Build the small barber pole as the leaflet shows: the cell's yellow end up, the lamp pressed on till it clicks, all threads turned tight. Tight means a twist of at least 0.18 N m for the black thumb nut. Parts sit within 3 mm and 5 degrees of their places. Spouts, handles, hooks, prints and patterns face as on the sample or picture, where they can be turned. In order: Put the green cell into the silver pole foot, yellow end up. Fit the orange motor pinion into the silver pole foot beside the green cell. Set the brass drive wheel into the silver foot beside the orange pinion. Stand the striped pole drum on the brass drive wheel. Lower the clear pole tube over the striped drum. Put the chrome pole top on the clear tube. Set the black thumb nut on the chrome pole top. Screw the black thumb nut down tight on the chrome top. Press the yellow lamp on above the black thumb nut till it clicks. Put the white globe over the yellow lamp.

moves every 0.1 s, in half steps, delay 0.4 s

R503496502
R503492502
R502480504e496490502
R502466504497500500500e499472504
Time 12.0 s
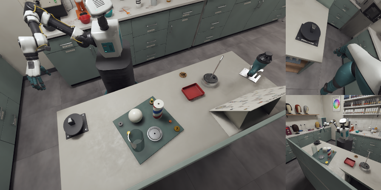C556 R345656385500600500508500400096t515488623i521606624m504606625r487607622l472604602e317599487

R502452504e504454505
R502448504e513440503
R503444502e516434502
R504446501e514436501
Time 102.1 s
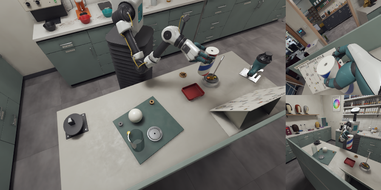C556 R583611387594534506506500400053t515511625i524579625m507579625r490543556l478541551e497664426

R607492580502452501500
R592518570502458501500
R567540554500466500500
R540556532500478500500
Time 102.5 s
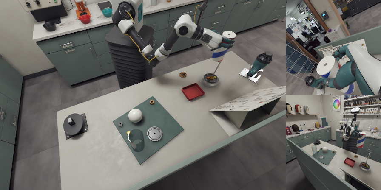C556 R604602403585535539542500409053t515511625i524579625m507579625r490543556l478541551e515654432

R518554515502488501500
R504538506
hold
R499500504500500500500
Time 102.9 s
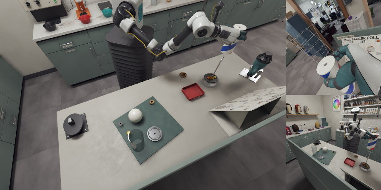C556 R622604417570535563567500426053t515511625i524579625m507579625r490543556l478541551e525647438

hold
hold
R499498504497500501500
R495500507495500502500
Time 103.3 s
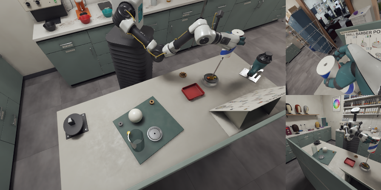C556 R624612419566534567571501429053t515511625i524579625m507579625r490543556l478541551e523650438

R495502509494500504500
R495506507
R499506504
R499508504
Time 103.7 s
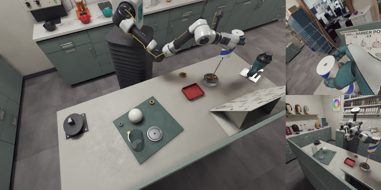C556 R624612419566535566571500430053t515511625i524579625m507579625r490543556l478541551e523650438

R499506504
R499506504
R499504504
hold
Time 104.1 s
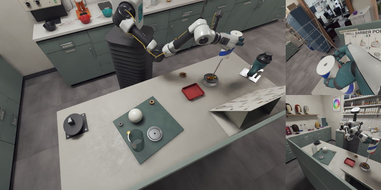C556 R623614420565538566571500430053t515511625i524579625m507579625r490543556l478541551e523650439

hold
hold
hold
hold
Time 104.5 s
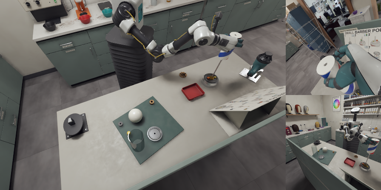C556 R623616420565538566571500430053t515511625i524579625m507579625r490543556l478541551e523652440

R497494503
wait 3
R497526503
R497556503
R499576504
R499576504
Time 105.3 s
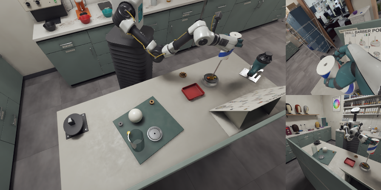C556 R623616420565538566571500430053t515511625i524579625m507579625r490543556l478541551e523652440

R499580504
R497580503
R497576503
R499578504
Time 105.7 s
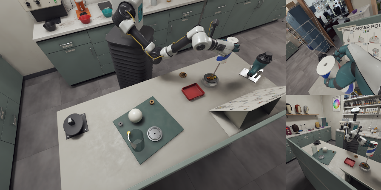C556 R623625420565538566571500429053t515511625i524579625m507579625r490543556l478541551e519657441

R499580504
R499580504t503519497m499490498
R497570503
R496558505
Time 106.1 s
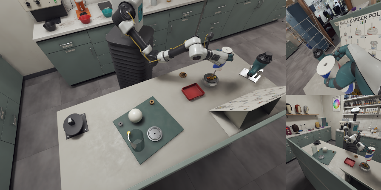C556 R623642420565538566571500429053t515511625i524579625m507579625r490543556l478541551e513664443

R497534503
hold
R499498504
hold
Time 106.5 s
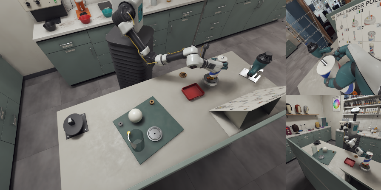C556 R623658420565537566571500430053t515511624i524579625m506579625r490543556l478541551e508669445

hold
Rt501509499i500495499m500495499
Rt499500500i500499500m500499500
Rt500498500i500502500m500502500
Rt500496500i500504500m500504500
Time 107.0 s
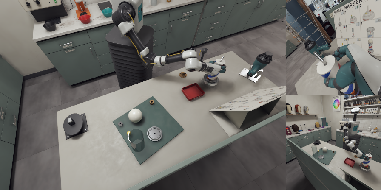C556 R623663420565538566571500429054t515511624i524580625m506580625r490543556l478541551e507670445

Rt500491500i500510500m500510500r500499502l500499501
Rt500493500r500497503l500498505
Rt500497500i500505500m500505500r500498506
Rr500499504
Rt500498500i500502500m500502500l501500502
Rt500498500r500500502
Rr500500502l500500502
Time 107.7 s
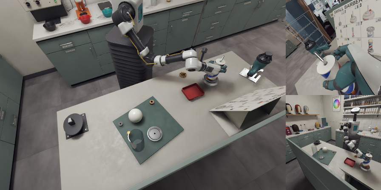C556 R623663420565538566571500430071t515503624i524590626m506590626r490541558l478540553e507670445

Rr500500502l500500502
Rr500500502
Rr500500502l501500502
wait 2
R477484481t500489500i500511500m500512500
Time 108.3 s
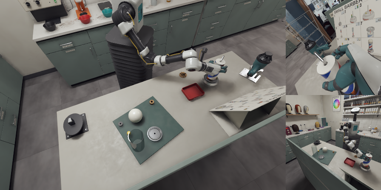C556 R623663420565538566571500430076t515501624i524592626m506592625r490540564l478539558e507670445

R453470459498506499500t500488499i499509500
R423464438497520501500t500492499i500507499
R406468431496534505500i500502499
R395470427495546509500
R396474428495552509500
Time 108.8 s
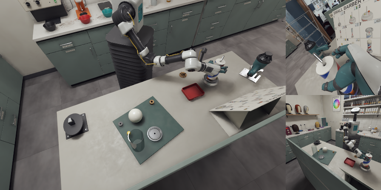C556 R621662417566538565571500429091t515494624i524600626m507600626r490540566l479539560e506670444

R398478429495556509500
R398480424497558509500
R397480420497562509500
R397480415498566510500
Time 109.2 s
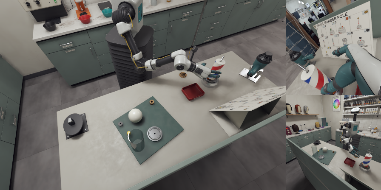C556 R602656402578542546551500414096t515490623i524600626m507604625r490540566l479539560e491675437

R397480414499568508500
R400480412500568506500
R400482412502568507500
R401482410502568505500
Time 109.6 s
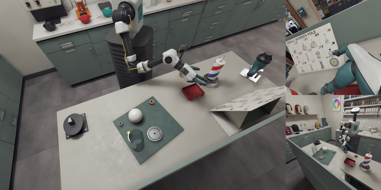C556 R582653384587549510512500401096t515490623i524600626m507604625r490540566l479539560e477676432

R400486412501566503500
R397488414499564502500
R393492414499564502500
R390494415500560500500
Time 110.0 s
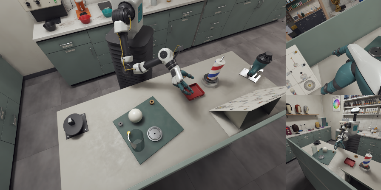C556 R561650365580553472467500406096t515490623i524600626m507604625r490540566l479539560e470673426

R391500420500556500500
R390502423498554499500
R386508426498550499500
R384512428498548499500
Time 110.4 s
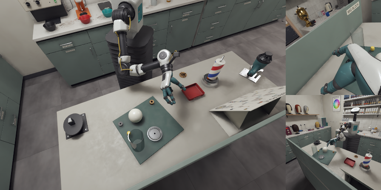C556 R540648346561553441430500429096t515490623i524600626m507604625r490540566l479539560e466666418

R382518431498544499500
R383522436496540499500
R390526441496534501500
R403528445497528501500
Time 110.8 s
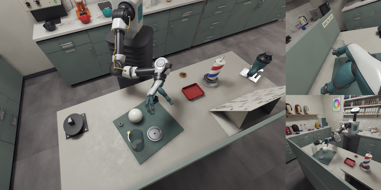C556 R517650330537552423410500457096t515490623i524600626m507604625r490540566l479539560e457656409

R435528455500520500500
R465526468
R488516485500504500500
hold
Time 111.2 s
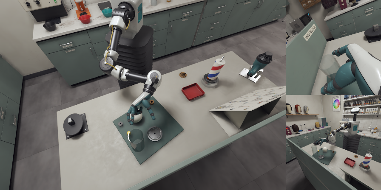C556 R493655316515550415402500482096t515490623i524600626m507604625r490540566l479539560e445643403

hold
hold
hold
hold
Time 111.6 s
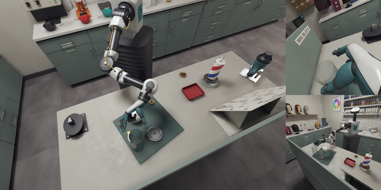C556 R486660309509550414401500489096t515490623i524600626m507604625r490540566l479539560e445643403

hold
R502496501
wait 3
R502516488
R506534472
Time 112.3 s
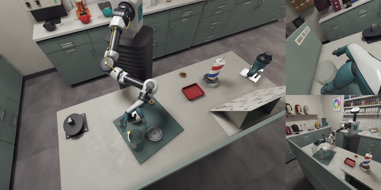C556 R486660309509550414401500489096t515490623i524600626m507604625r490540566l479539560e446644403

R509542463
R508532467
R504518482
R499504496
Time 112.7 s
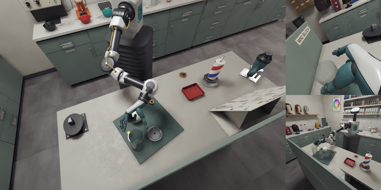C556 R486660308509550414401500489096t515490623i524600626m507604625r490540566l479539560e447646404

hold
hold
hold
Rt500515501i500493499m500489500
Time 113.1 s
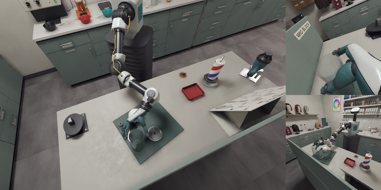C556 R488668302509550414401500489096t515490623i524600626m507604625r490540566l479539560e458653407

hold
Rt500513500i500492499m500489500
Rt500509500i500491500m500488500
Rt500503500i500499500m500499500
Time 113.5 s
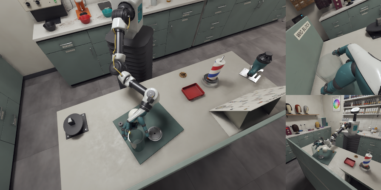C556 R487668302509550414401500489096t515490623i524600626m507604625r490540566l479539560e458653407

Rt501510500i500498500m500498499r500500498l500500498
Rt501519500i500496500m500496499r500500497
Ri499493501m500493500r500500497l501500497
Rt501519499i499489500m500490499r500500497
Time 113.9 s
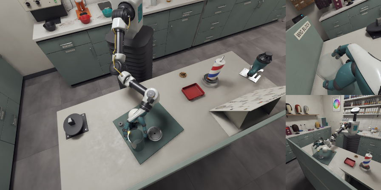C556 R488668302509550414401500489072t515504624i524591626m506591626r490540566l479539560e458653407

Rt501517499r500500497l501500497
Rt501518499r500500497
Rm500491500r500500497l500500498
Ri500491501r500501497l500500498
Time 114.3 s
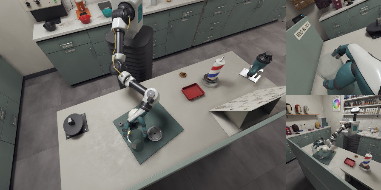C556 R488668302509550414401500489071t515506625i524592626m507593625r490540563l479539557e458653407

R501480503
R505450504500498500500l500501498
R523420513500490500500
R551402525499482502500i499490500r499501499
R580404538500474500500
R600414547500470500500r500501499l500501499
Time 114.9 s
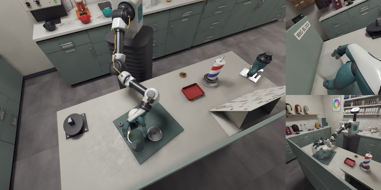C556 R488667302509550414401500489071t515506624i524591626m507592625r491540558l479539553e458653407

R610426555500464500500
R610434559500462500500
R610438566500460500500t502519499r499502499l500501500
R609440570500460500500
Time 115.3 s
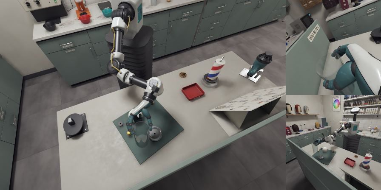C556 R497651305519550415402500478071t515506624i524591625m507592625r490541557l479540552e456648404

R607440575498458499500
R602442578498456499500
R598442581498456499500
R597442584501456498500
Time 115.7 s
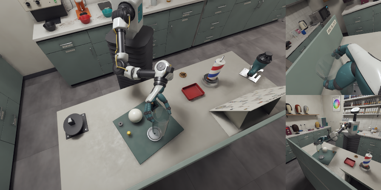C556 R520638317539551423411500455071t515506624i524591625m507592625r490542556l478541551e465651405

R596440588501454498500
R591442589500454500500
R590440592498454499500
R587442594499454497500
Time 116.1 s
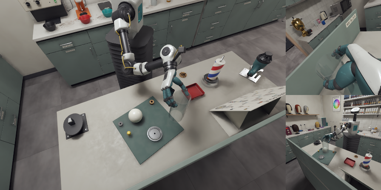C556 R542627333560550438428499430071t515506624i524591625m507592625r490543556l478542551e478655410

R586442597501454498500
R586442597500454500500
R583444599500456500500
R583446599500456500500
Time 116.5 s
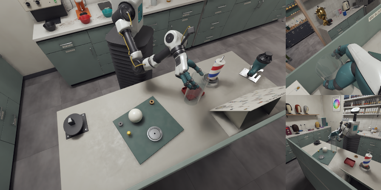C556 R562616351576550460453500412071t515506624i524591625m507592625r490543556l478542551e494656416

R585450599501456498500
R586450602501456498500
R586456602500456500500
R588460603500456500500
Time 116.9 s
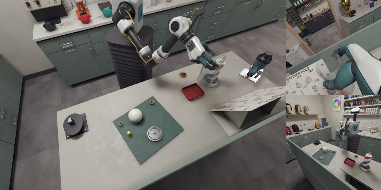C556 R580605371585550485483500401071t515506624i524591625m507592625r490543556l478542551e511652425

R592470604500454500500
R593482602500454500500
R585502593500456500500
R574526578501460498500
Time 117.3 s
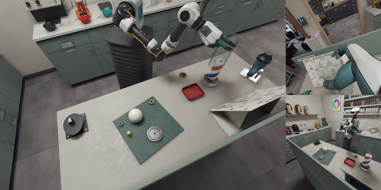C556 R598596392586550512514500401071t515506624i524591625m507592625r490543556l478542551e526644436

R551546553501468498500
R526556527500480500500t503519499
R509546510500490500500
R499524504500496500500
